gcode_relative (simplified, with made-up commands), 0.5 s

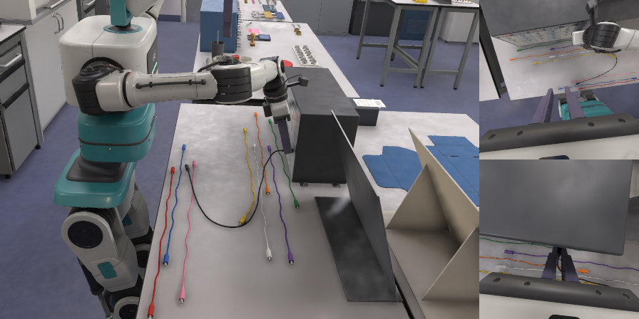R 544 -8 956, 28 0 -96, 1 -100 0, 10. L 349 135 1267, 0 0 -100, 0 -100 0, 30. Base. Camera 322 -1235 1593, 6 87 -48, 100 -3 5

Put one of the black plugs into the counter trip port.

T1 G91 G1 X0.5 Y0.2 Z0.3 A0.3 B-0.3 C-0.2 S21.5
M100 (base) -0.4 -0.1 0.0
